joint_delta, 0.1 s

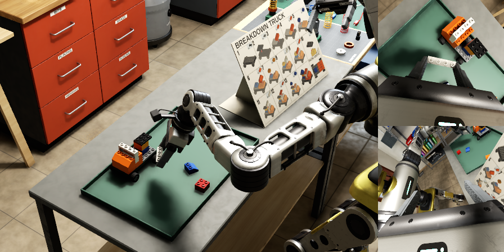R joints 69 39 -35 108 -48 89 -10, 325 -66 1171, -39 79 -48, 90 20 -40, 110. L joints 104 97 -106 115 -119 79 72, 374 525 942, 30 37 -88, 77 -63 0, 63. Torso joints 391. Base. Camera -611 1185 1989, 62 -48 -62, -61 -79 -1

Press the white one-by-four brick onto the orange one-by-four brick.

L497402515419509574642487 B500500500
